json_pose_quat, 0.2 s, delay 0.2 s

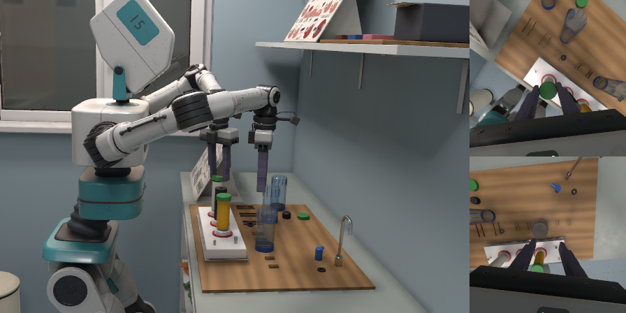R 490 -195 221, 0 0 -100, -20 -98 0, 58. L 384 26 188, 7 8 -99, 73 -68 0, 44. Base. Camera 252 -1618 619, 11 97 -22, 99 -10 5
{"right": {"position": [0.490, -0.195, 0.221], "rotation": [0.001, -0.995, 0.102, -0.002], "gripper": 0.058}, "left": {"position": [0.384, 0.026, 0.188], "rotation": [0.022, -0.916, -0.398, -0.045], "gripper": 0.044}, "base": [0.000, 0.000, 0.000]}

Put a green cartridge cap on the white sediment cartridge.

{"left": {"position": [0.382, 0.022, 0.186], "rotation": [0.034, -0.914, -0.397, -0.078], "gripper": 0.035}}
